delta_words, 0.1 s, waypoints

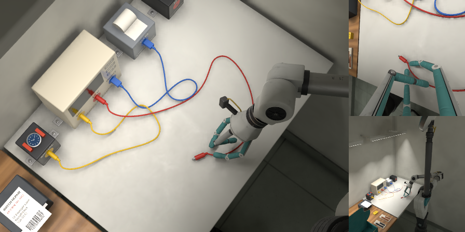R 101 1389 313, -46 86 -20, 79 50 34, 43, tips 0 54 154, 13 8 200, -13 7 200. Base. Camera 2263, 0 96 28, 100 0 0

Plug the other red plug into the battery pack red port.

R left 16 down 15 near 5 tipaway 0 close 1t500499500i500501500m500500500 B500500500
